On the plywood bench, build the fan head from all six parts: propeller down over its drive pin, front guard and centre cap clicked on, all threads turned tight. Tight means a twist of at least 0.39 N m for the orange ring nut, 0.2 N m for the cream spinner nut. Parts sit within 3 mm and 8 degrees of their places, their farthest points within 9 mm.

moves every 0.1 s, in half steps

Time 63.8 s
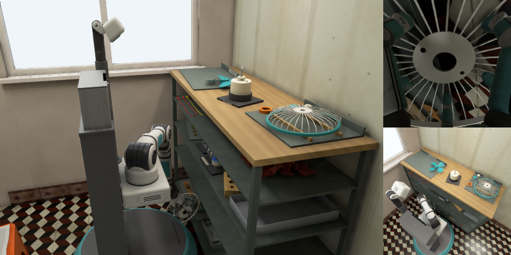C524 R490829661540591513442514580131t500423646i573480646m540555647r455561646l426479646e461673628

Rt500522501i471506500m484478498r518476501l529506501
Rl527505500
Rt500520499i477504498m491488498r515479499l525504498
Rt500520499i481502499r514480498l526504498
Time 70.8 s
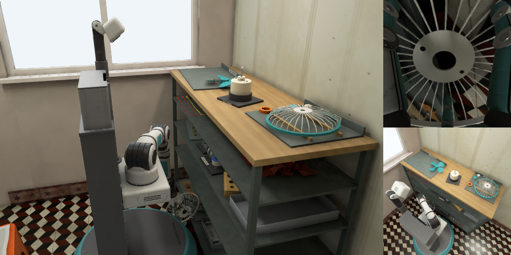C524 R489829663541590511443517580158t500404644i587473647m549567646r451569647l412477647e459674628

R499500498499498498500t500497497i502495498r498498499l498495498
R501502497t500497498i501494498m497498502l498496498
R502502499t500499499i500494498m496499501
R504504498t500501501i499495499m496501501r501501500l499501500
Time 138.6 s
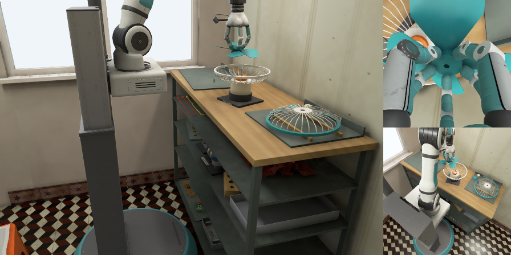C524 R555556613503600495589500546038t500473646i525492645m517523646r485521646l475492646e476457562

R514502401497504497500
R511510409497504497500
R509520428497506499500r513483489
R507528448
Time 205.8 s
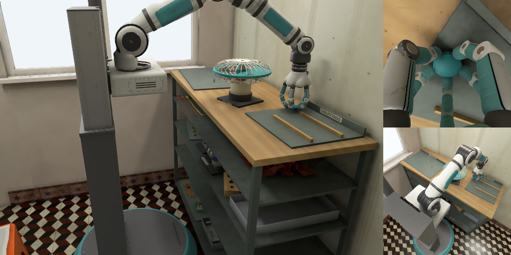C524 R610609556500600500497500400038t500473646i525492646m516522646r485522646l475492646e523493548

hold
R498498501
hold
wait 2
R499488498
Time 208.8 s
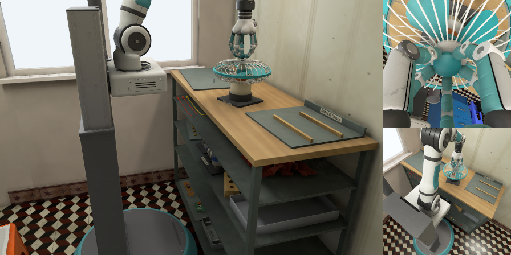C524 R559562594500600500497500400038t500473646i525492646m516522646r484522646l475491646e475455555

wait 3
R499498498
hold
R500502496
R500504496
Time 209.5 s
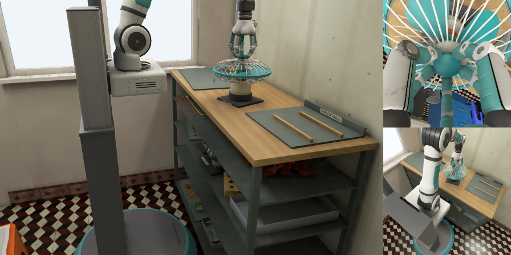C524 R559562594500600500497500400038t500473646i525492646m516522646r484522646l475492646e475456555

R500506496
R498508496
R498508496
R499508498
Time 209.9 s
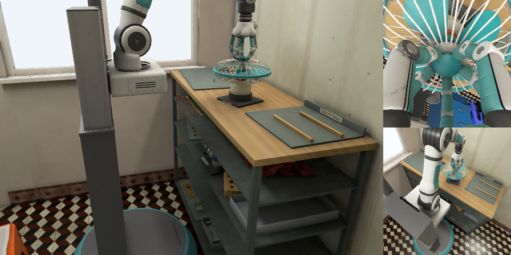C524 R559564594500600500497500400038t500473646i525492646m516522646r484522646l475492646e476456555

Ri483505492m490486492r510485492l517508492
hold
hold
Rt500509496i487503494m492489494r508488494l513505494
Rt500503498i495501498m497496498r503496498l505502498
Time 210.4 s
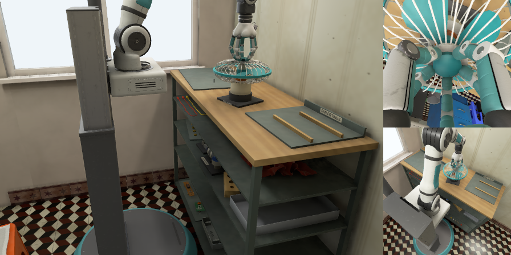C524 R559565594500600500497500400038t500473646i525492646m516522646r484522646l474492646e476456555

Rt500499500i501500500m500501500r499500500l499500500
hold
Rt500499500m500501500r499500500l499500500
Rt500499500i501500500r499501500
R497498497t500498500i502499500m501501500l498499500
Rr499501500
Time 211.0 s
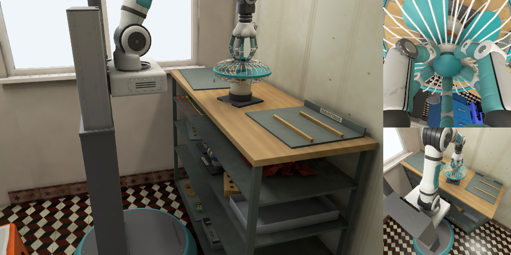C524 R559565594500600500497500400043t500471646i528491646m517524646r483524646l472491646e476456555

Rr499501500l498499500
Rl499500500
Rr499501500
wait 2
R501498497
R501496497r500499500
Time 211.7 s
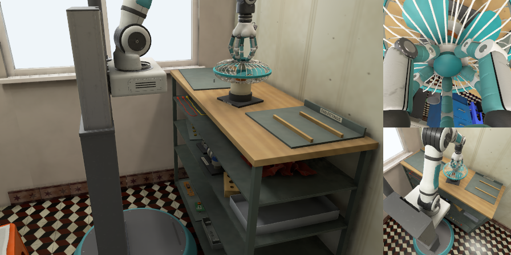C524 R559565594500600500497500400045t500470646i529491646m517525646r482525646l471491646e476456555

R498490496r500499500
R497484497t500499500i501500500r500500501
R498480496m501500500r500501500l499499500
R499482498m501501500
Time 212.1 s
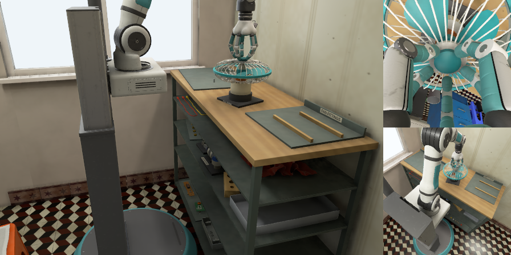C524 R559562594500600500497500400046t500469646i529491646m518525646r482525647l471491646e475456555

R499488498
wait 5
R498498496
hold
hold
R498498496t500501500i499500500m499499500r500499500l501500500
Rt500504500i496501500m497496500r502496500l504502500
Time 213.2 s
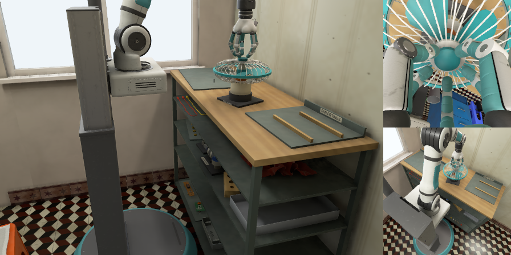C524 R559561594500600500497500400047t500469646i530491646m518525646r482526646l470490646e475455554

Rt500508500i492502500m495494500r504493500l508503500
Rt500510500i490503500m494492500r506491500l510503500
Rt500511500i489503500m493491500r507491500l511503500
Rt500503499i495502498m497496498r503496498l505501498
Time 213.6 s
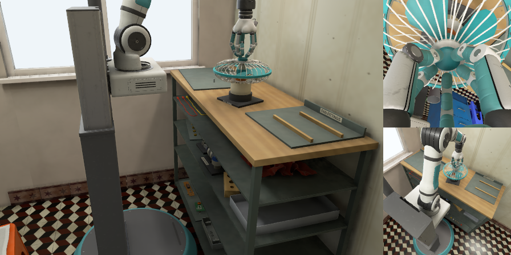C524 R559561594500600500497500400027t500480646i520493647m513518647r487517647l479493647e475455554

Rt500499500i499500500m500499500r501500500l501500500
Rt500501500i498501500m499499500r501499500l502501500
Rt500501500i498501500m499499500r501499500l502501500
Rt500507497i491503495m495492495r505492495l509503495
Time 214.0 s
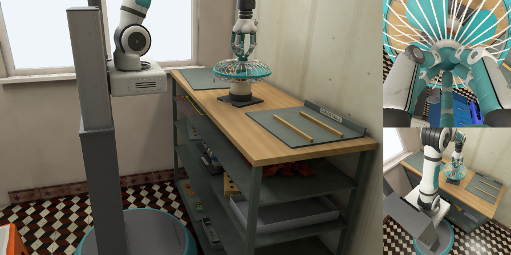C524 R559561594500600500497500400022t500481646i517494646m511516646r489515646l482494646e475455554

Rt500501500i498500500m499498500r501499500l502501500
Rt500501500i498500500m499499500r501499500l502501500
Rt500503498i494502497m497496497r503496497l506502497
Rt500500501i502500501m500501501r499501501l499500501
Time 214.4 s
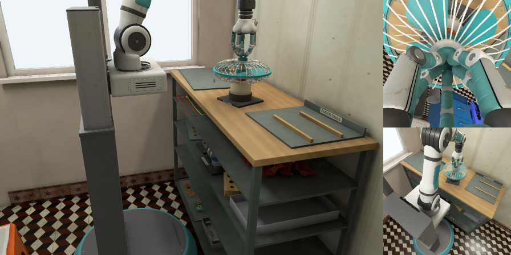C524 R559561594500600500497500400014t500484645i513496645m509512644r491512644l487496645e475455554

Rt500501500i499501500m499499500r501499500l501500500
Rt500504498i494502497m496494497r504495497l506502497
R498500496t500499501i503499502m501501502r499501502l497499502
R498504496t500501499i498500499m499498499r501499499l502501499
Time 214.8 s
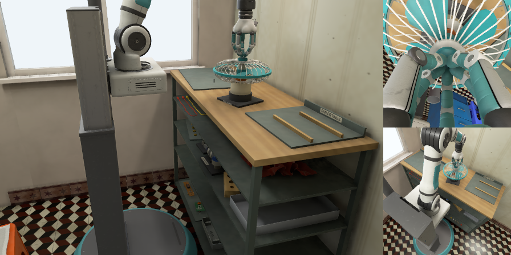C524 R559561593500600500497500400012t500485645i512496645m507511645r492511645l488496645e475455554

R498506496t500497503i505499503m503504503r497503503l495499503
R498508496t500498502r498502502
R498508496i504499502m502503502l496499502
R498514496r499502501
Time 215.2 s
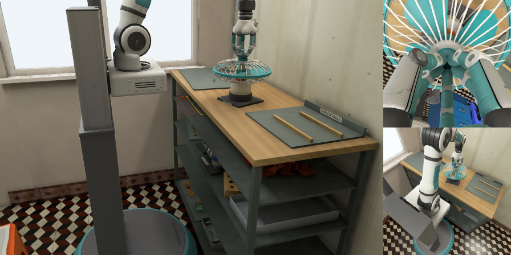C524 R559562593500600501497501400013t500485646i513496646m508512646r491512646l487496646e475455555

R498518496i503499501m502502501r498502501l497499501
R498522496t500497502i504499502m502503502r498503502l496499502
R498526496m503503502l496498502
Rt500496502r498503502l495498502
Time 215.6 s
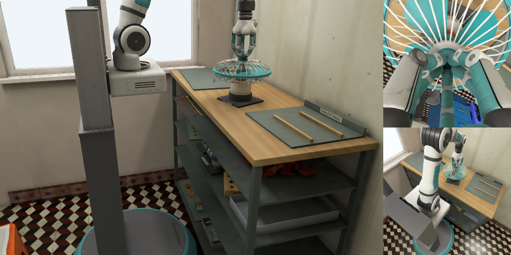C524 R559562593501600501497501400013t500486646i514496646m508512645r491512645l487496645e475456555

Rt500495502i505498502m503503502
Rr497504503
Rt500495503m504504503l494498503
R497522497t500492503i508497503m506506503r495507503l492497503
R497512497t500487503i512496503m508510503r493510503l487495503
R497496497t500482503i517494503m511515503r489515503l482494503
R493470494t500483501i521493502m514518502r487518502l479493502
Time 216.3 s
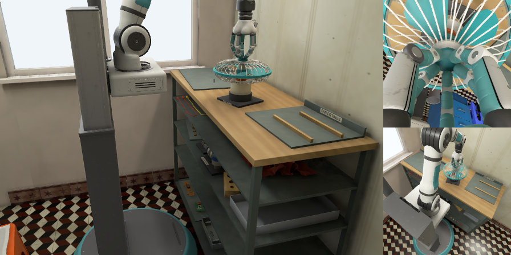C524 R559562593500600500497500400032t500474648i522493647m514518647r487518647l477492647e475456555

R487440491t500492499i514496500m509513500r491512500l488496500
R471422485t500494499i507498499l493498499
R455422479t500494499i505499499m503505499r497504499l495499499
R445440472t500492499i506498499m503505499r496505499l493498499
